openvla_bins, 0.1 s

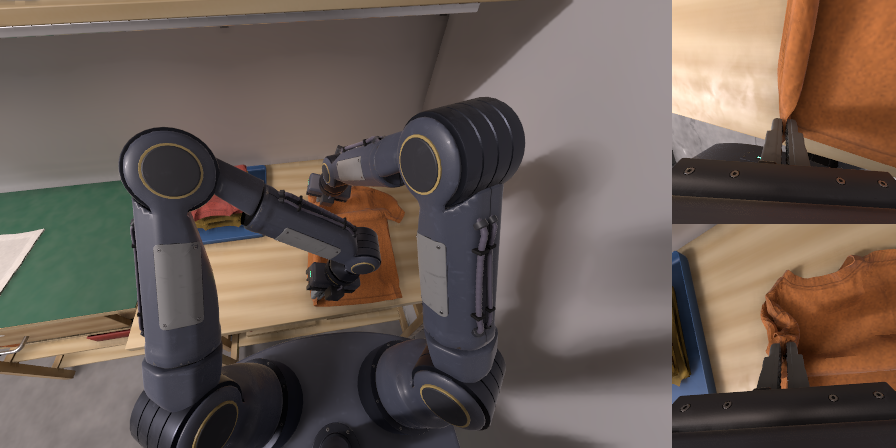R -43 -76 758, -25 19 95, 96 18 22, 6. L -46 174 627, -42 56 72, 90 17 39, 4. Base. Head -7 54. Camera 1451, 0 -58 -81

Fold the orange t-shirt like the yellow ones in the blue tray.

133 130 131 130 129 138 16 129 128 129 128 124 131 15 128 128 128 128 128
